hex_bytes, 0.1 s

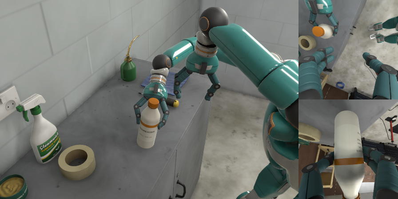R -4 663 741, -21 58 -79, 98 14 -15, 57, tips 0 -37 145, 12 38 146, -12 37 146. L 132 494 681, -12 99 6, 99 12 -8, 72, tips 0 46 146, 12 -44 147, -12 -44 147. Camera 796, 0 60 80, 100 1 0

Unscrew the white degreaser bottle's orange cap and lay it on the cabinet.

7C088780B7A17F5792AA380080080080080080080080080082474185181E8168D36DD800800800800800800800800800
